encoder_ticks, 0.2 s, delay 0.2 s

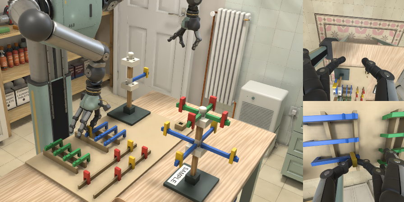R joints 100 35 -125 123 -71 -10 -95, 394 -221 74, 0 -17 -98, 0 -98 17, 4, tips 0 -10 142, 23 80 144, 0 12 145, -23 77 145. L joints 144 56 -144 107 -77 25 -50, 478 404 295, -1 -1 -100, 100 1 -1, 41, tips 0 30 145, 23 -103 129, 0 -28 147, -23 -102 130. Torso joints 822. Base. Camera 1214 -1026 795, -49 74 -46, 82 57 6
3181,2444,628,3450,1242,1937,971,4,0,-10,142,23,80,144,0,12,145,-23,77,145,3691,2685,414,3266,1166,2331,1484,41,0,30,145,23,-103,129,0,-28,147,-23,-102,130,822,0,0,2048

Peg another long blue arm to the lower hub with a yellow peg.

3248,2470,657,3497,1208,2007,1026,0,0,27,115,23,78,145,0,-43,91,-23,77,145,3691,2691,412,3272,1169,2325,1486,40,0,30,145,23,-104,128,0,-28,147,-23,-103,129,827,0,0,2048
